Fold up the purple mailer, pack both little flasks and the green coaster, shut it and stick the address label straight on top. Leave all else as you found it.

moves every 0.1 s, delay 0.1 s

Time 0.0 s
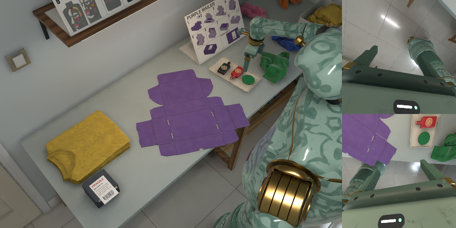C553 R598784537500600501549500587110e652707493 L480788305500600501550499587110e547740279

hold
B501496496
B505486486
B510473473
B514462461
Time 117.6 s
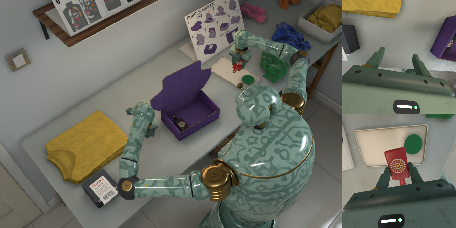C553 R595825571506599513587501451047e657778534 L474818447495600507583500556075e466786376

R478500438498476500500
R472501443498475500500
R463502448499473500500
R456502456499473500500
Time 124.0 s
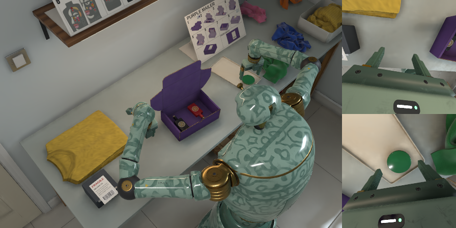C553 R615847575501600499594500535098e669782528 L474818447495600507583500556075e466785376

R501516500
R500508499
R500502499
hold
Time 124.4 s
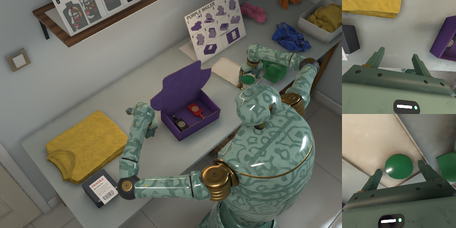C553 R615855575501600499594500535098e668784528 L474818447495600507583500556075e466785376

hold
R500499500500500500460
R500499500500500500460
R500499499500500501460
R500500499500500501460
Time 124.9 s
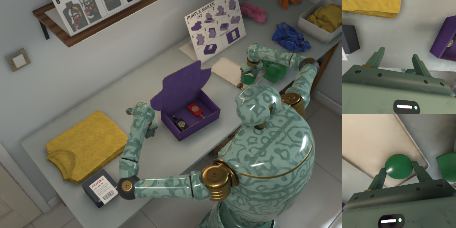C553 R615855575500600500594500535073e668784528 L474818447495600507583500556075e466785376

R501500500500500500490
R501500500500500500490
R500497500500500500490
R500491500
R500478500
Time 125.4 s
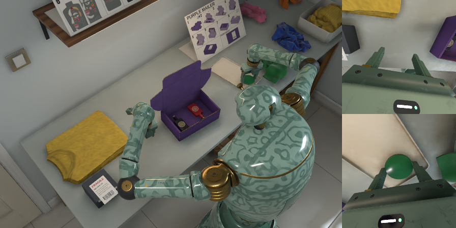C553 R615855575500600499594500535073e668784528 L474818447495600507583500556075e466786376

R500462499
R498452497500499500500
R495448493500497500500
R486455481500492500500
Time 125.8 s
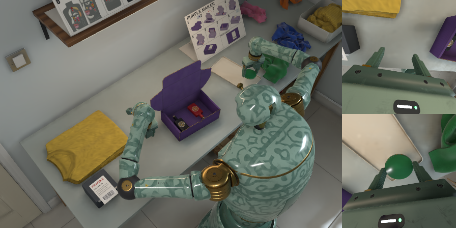C553 R615840574500600500593500536073e670781528 L474818447495600507583500556075e466785376

R475467466500485499500
R465480454499480499500
R461491448499477500500
R458498447499475500500e482503510
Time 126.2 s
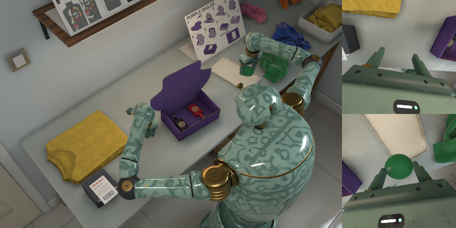C553 R605826561500600501585499553073e669779528 L474818447495600507583500556075e466785376

R456500448499473500500e472504514
R453500452499472500500
R451501457499470501500
R449502461499468501500
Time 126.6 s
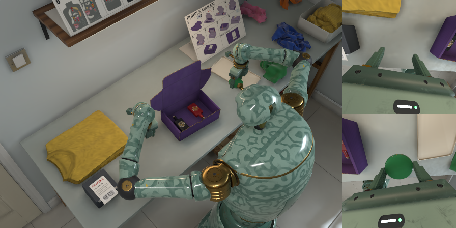C553 R589825542501600501562499578073e657781534 L474818447495600507583500556075e466786376

R449502464499468500500
R448501467499468500500
R448501468500467501500
R448502468500467501500e441514495
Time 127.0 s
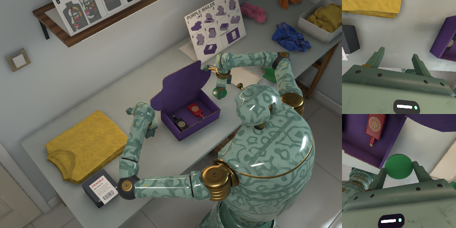C553 R563826524501600500513500599073e632785539 L474818447495600507583500556075e466785376

R448502469500467501500e440515489
R448502469499467501500e442513484
R448501469500468501500e443512479
R460501475500475501500e457509481
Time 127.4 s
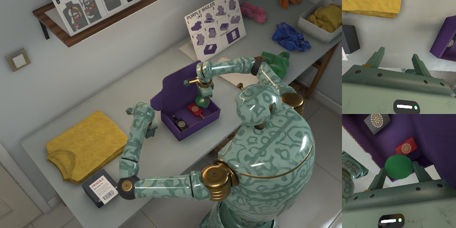C553 R540827511501600500463501593073e606790535 L474818447495600507583500556075e466785376

R481501487500488501500
hold
hold
hold
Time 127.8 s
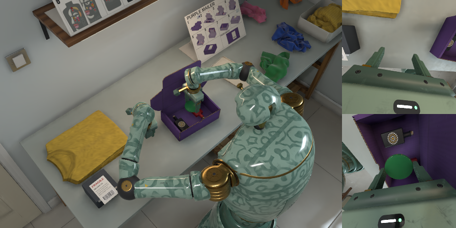C553 R530828504501600500443500582073e595792529 L474818447495600507583500556075e466785376

hold
R500508500504500495500
R500517500507500490500
R499521500509500487500
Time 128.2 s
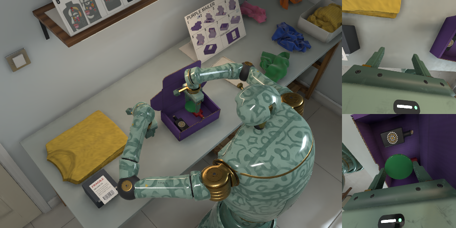C553 R530829505503600502443500582073e593792529 L474818447495600507583500556075e466785375

R499520500509500487500
R500520500509500488500
R501521500508500489500e480496487
R500523500506500492500e486502488
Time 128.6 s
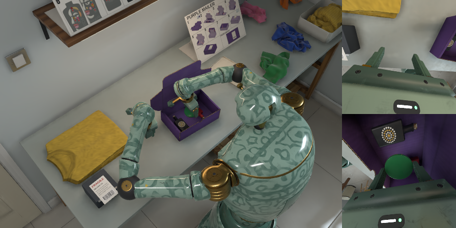C553 R529839505523596515443501582073e584789524 L474818447495600507583500556075e466785376

R500524500504500495500
R500519500
R499513499
R497507497
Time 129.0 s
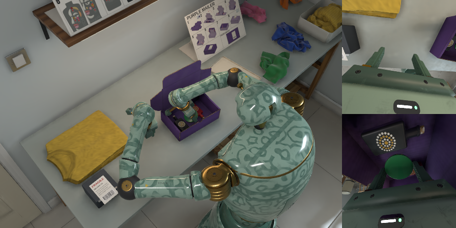C553 R529849505532593521444501583073e579792519 L474818447495600507583500556075e466785376

R494502495
R493500494
R493500494500499501500
R497501497496500507500
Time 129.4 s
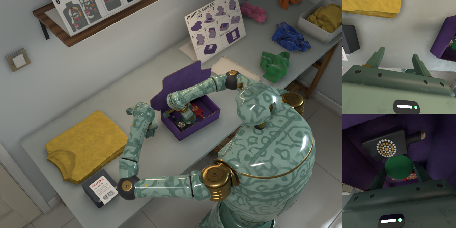C553 R527851503531593521444501583073e577794517 L474818447495600507583500556075e466785376

R501503499491500513500
R503505501489500515500
R503506501490500515500e532528512
R502506501491500514500
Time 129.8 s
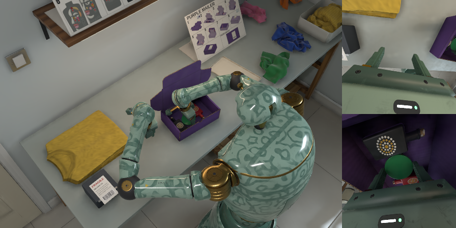C553 R526852503516598511443500582073e585800521 L474818448495600507583500556075e466785376

R502505501492500511500
R501503500495500506500
R501503500
hold
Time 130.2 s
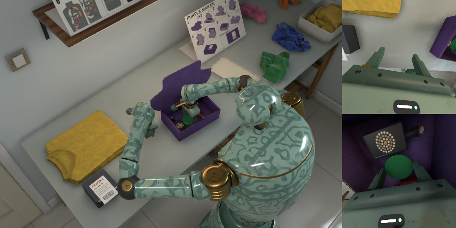C553 R527855503500600500443500582073e595809523 L474818447495600507583500556075e466785376

hold
hold
R500500499500500500512
hold
hold
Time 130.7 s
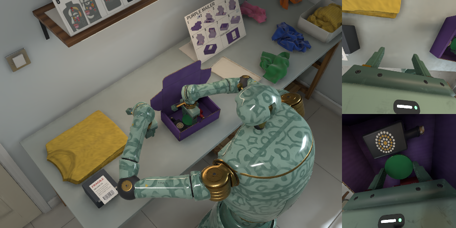C553 R527855503500600500443500582072e596809523 L474818447495600507583500556075e466785376

R501500500
R501498500
R501494500
R500483500
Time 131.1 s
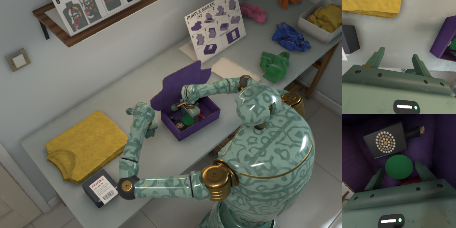C553 R527855503500600500443500582085e596809523 L474818447495600507583500556075e466786376

R500470500
R500461500
R501458500
R500458500e495471507
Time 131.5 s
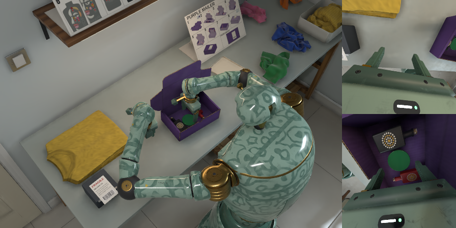C553 R527841503500600500443500582085e594801527 L474818447495600507583500556075e466785376

R500459500e495471505
R500468499e496476504
R501484500
R501497500
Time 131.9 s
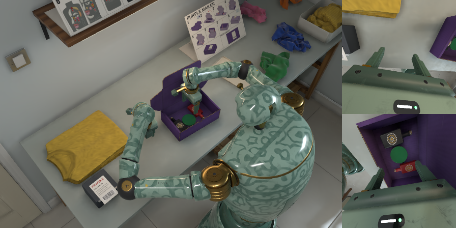C553 R527826503500600500443500582085e592789529 L474818447495600507583500556075e466785376

hold
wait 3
R500500499
hold
hold
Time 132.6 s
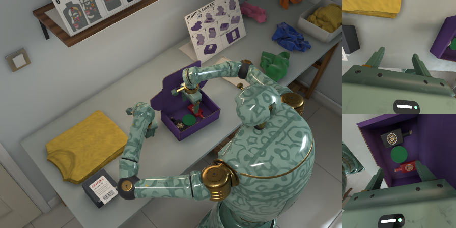C553 R527826503500600500443500582085e592788529 L474818447495600507583500556075e466786376

hold
B497500495
B489502481
B479505464
B472506452
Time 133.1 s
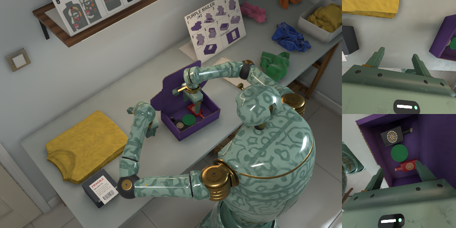C553 R530827504501600499445501584085e597788528 L476818449496600507584500554075e467786377

B470506449
R501500500 B475506456
B484504472
hold
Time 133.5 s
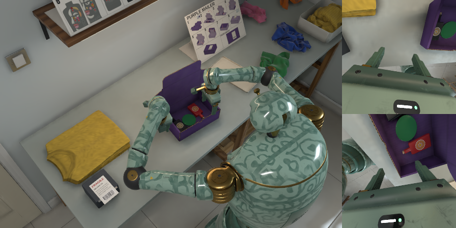C553 R550826502500600500456500590085e620788517 L490817455496600508590500543075e471785386

hold
hold
hold
hold
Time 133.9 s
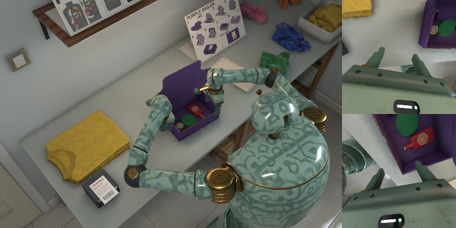C553 R554827502500600499459501591085e624788515 L492818457497600508592500540075e471786387

hold
hold
R508485519496497506460 L498497506506511498465
R516469538493494512460 L495494512512522496500
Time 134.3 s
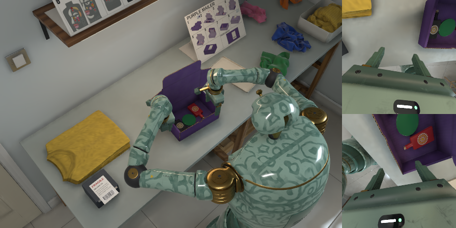C553 R554827502500600500459500591085e624788515 L492818457497600508592500540075e471786387

R519464545491493514460 L495493514514525496500
R518465545491493514488 L495493514514526496500
R517465546492494514500e522499503 L495493513514526496500e507525499
R514466547493494514500 L495492513514526496500e508525502
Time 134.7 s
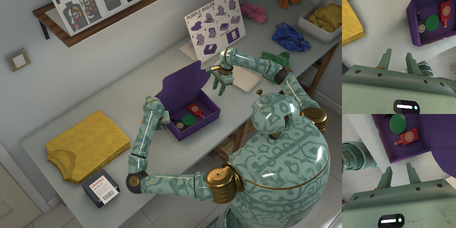C553 R562812519482597486450503586040e638788519 L490815462509596526599489504040e473794385

R503473547494495510500 L496492513514526496500
R490481547496497506500 L496493513515526496500
R480489543499499503500 L495493512514524496500
R476494538 L495492512513524496500
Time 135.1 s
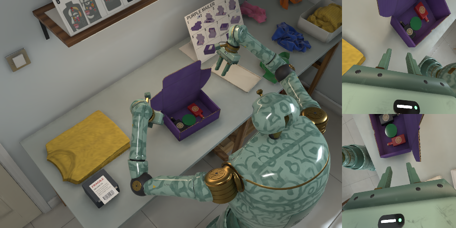C553 R563801540468592475443503582040e635783519 L488811468528588539592486463040e476803387

R483497524 L494492514514524496500
L491492517514525496500e509502527
L487491524513523497500e509493537
L483491530511519497500e509481543
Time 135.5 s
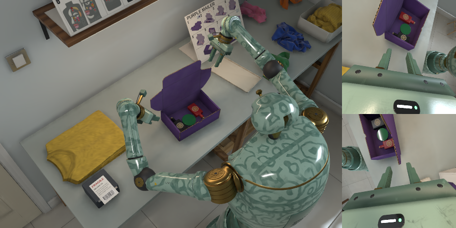C553 R557799551468591475443502582040e621776516 L485808475550577541571492430040e479805395

R500500500 L478493535507512498500
L477496536
L485497524
hold
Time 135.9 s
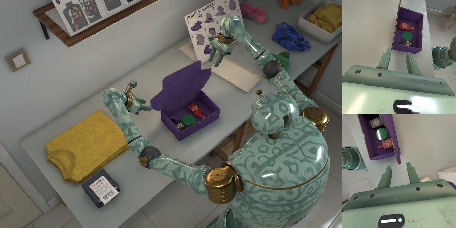C553 R556799551468591476443502582040e621776516 L476806489561570538555497417040e484793415

L498499500500499502500
hold
hold
hold
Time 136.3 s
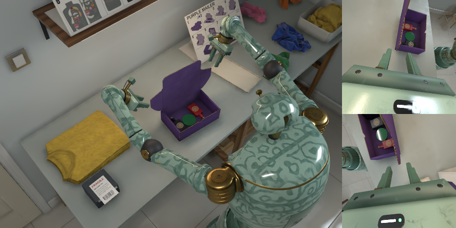C553 R556799551468591476443502582040e621776516 L474805491560570539556498417040e485790417

hold
hold
R501499499 L501499500
hold
hold
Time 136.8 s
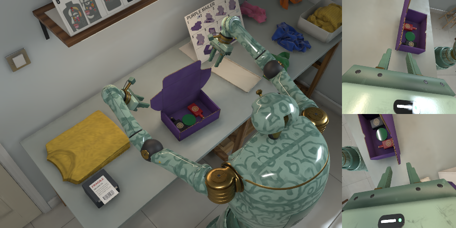C553 R557799551468591476443502582040e622776516 L474805492559571539556498417040e485790417

L501499499
hold
R499504498 L503502501
R495514496 L509510506
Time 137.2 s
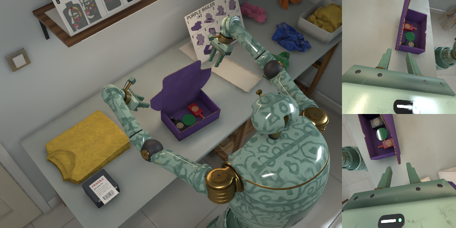C553 R557799551468591476443502582040e622776516 L474805492559571539556498417040e485790417

R492523494 L514517510
R490527492 L516520512500499500500
R490527492 L516519512
R490527492 L516519511
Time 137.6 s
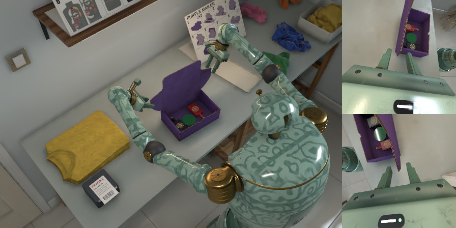C553 R553810548468591476443502582040e621783516 L480813496559571539557498418040e487796419

R492522493 L514516509
R496511496 L508509505
hold
hold
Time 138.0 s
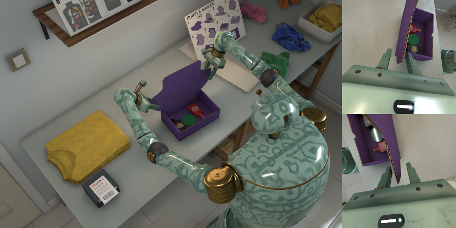C553 R550817546468591476443502582040e621789514 L485818500559571539557498418040e490801420

hold
R501500500500500500497 L500500499500500500497
hold
R500499499 L500499499500500500497
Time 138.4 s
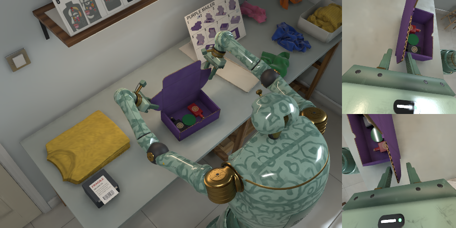C553 R550817546468591476443502582040e621789514 L485818499559571539557498418037e490801420

R500499499
L501499500500500500497
R501499500500500500497
L501499500500500500497
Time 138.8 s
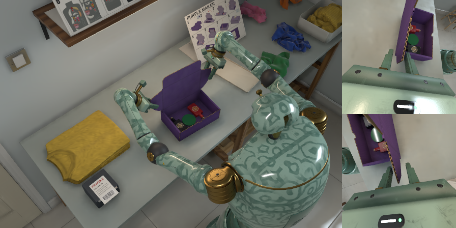C553 R550817546468591476443502582037e621789514 L485818499559571539557498418031e490801420

R500499499500500501497 L500499499
L500499499500500500497
R501500499500500500497
L500499500500500500497
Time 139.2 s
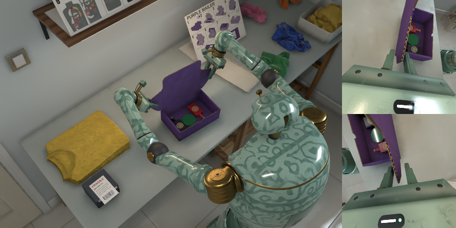C553 R550817546467591476443501582028e621789515 L485818499559571539557498418025e490801420

R500499500500500500497
R500499500 L501500499500500500497
R500499499500500500497 L501500499
L500499499500500501497
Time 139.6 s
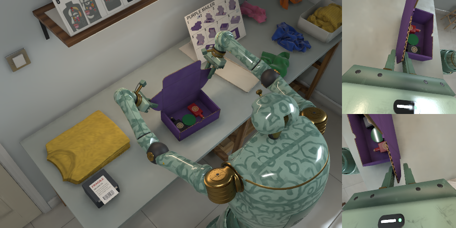C553 R550817546467591475443502582022e621789514 L485819499559571539557498418019e490801420

R501499500500500500497
L500499499500500500497
R500499499500500500497
R500500499 L501499500500500500497
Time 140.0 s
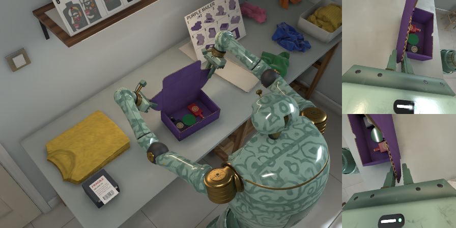C553 R550817546467591475443502582016e621789514 L485818499559571539557498418013e490801420

R500500499500500500497
L501500500500500500497
R501499500500500500497
L500499499500500500497
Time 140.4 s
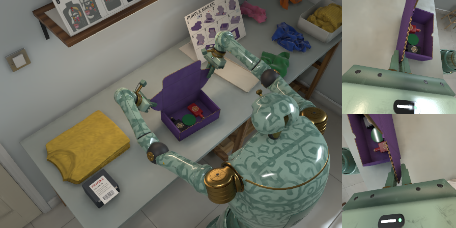C553 R550817546467591475443502582009e621789514 L485818500559571539557498418005e490801420

R500499499500500500497 L500499499
R500499499
R500499499500500500497
hold
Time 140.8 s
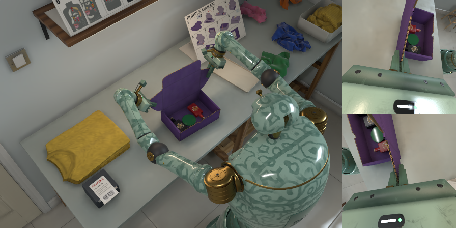C553 R550817546467591475443502582003e621789514 L485818499559571539557498418002e490801420

L501499499500500500506
R501499498500502500506 L501499499500498500500
R502499496500507500500 L502499498500492500500
R503499494500514500500 L504499496500485500500
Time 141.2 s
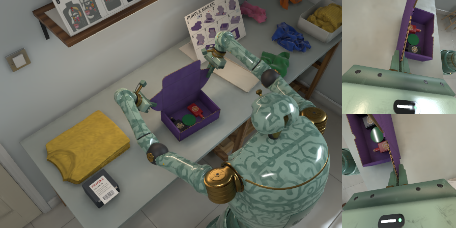C553 R550817546467591476444502583002e621789515 L485818499558571540558498418002e490801420

R504499491500522500500 L506499493500478501500e501534475
R504499489500528499500e525515502 L509499492500472500506e504537472
R504499488500530499500 L511499493500470500500e506532473
R502499487500532499500 L511499494500469500500e507526477
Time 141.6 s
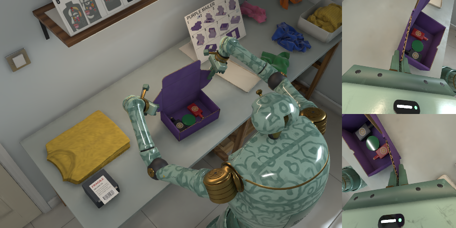C553 R552817542461591490478501598003e631795516 L487818497539571558584498446002e491815409

R501500487500532499500 L512499495500469500500e508521484
R499500487499532499500 L513499496499469500500e509516491
R498500488499532499500 L513499498499469501500e510512499
R497499489500532499506 L512499500500469501500e512509507
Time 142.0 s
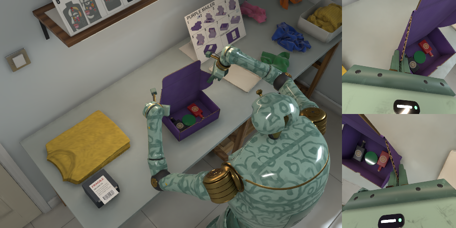C553 R551817537461592510527501596003e637796517 L492818495507572569600499492003e494825401

R495500489500532499500 L512500502500469501500e516507515
R494500490500531499500 L512500503499469500500
R493500492500530499500 L511500503499471500500
R494500493501526500500 L510500503501475501500
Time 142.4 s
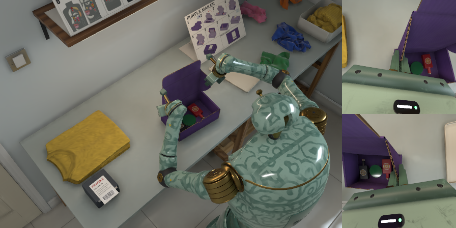C553 R549817532471592526568500574003e634792517 L498818496474572564592499539003e501828407

R496502492504522503500 L509501501504479503500
R500505491507516506500 L509504498508485506500
R504508490512509509500 L508507493512492509500
R507510490515504511500 L507509491515497511500
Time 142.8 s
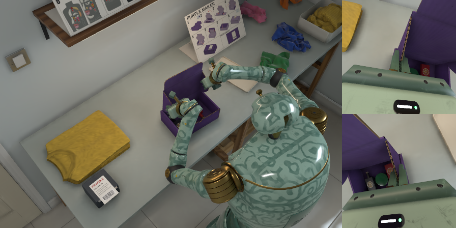C553 R548818529474587542586501552003e630790517 L501819496452564560578499563003e509831412

R507512490516501511500 L506511490516499512500e482506464
R507512491515500511500 L505512491516500511500e483503466
R506512492514499509500 L504511492514501511500e486502471
R505510494511499507500 L503509493510501509500e491501479
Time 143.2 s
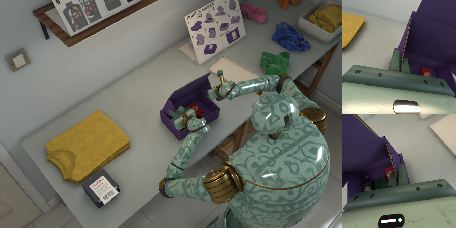C553 R550823525461568562586503551003e638799516 L504824492443538573578496563003e503834397

L502505496
R501502499501500501500
hold
L500501500500500500500
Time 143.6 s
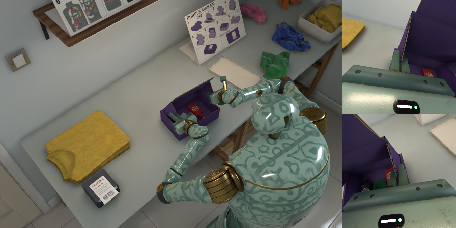C553 R551825524457561566585503552003e641803515 L505826491442529576579497562002e500835392

hold
hold
R501500500499500499540
R501500500499500499540
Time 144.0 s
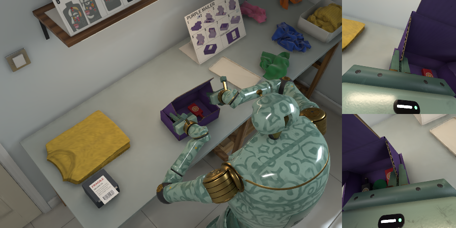C553 R551825524457561567585503552003e641803515 L505826490442529576579497562002e500834391

R500500500499501500540
R500500500500501500511
R500500500500500500500
hold
